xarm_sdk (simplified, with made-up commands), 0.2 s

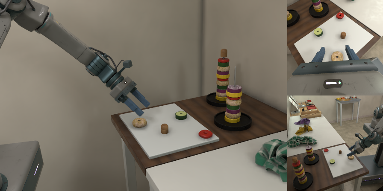R 497 380 81, 64 -30 -70, -42 -91 0, 69. Camera 395 -552 494, 11 93 -36, 99 -14 -6
arm.set_servo_cartesian([497.3, 380.0, 81.1, 179.9, -45.2, -24.6])
arm.set_gripper_position(531)

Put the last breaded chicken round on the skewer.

arm.set_servo_cartesian([483.1, 382.1, 74.2, 179.7, -45.0, -24.4])
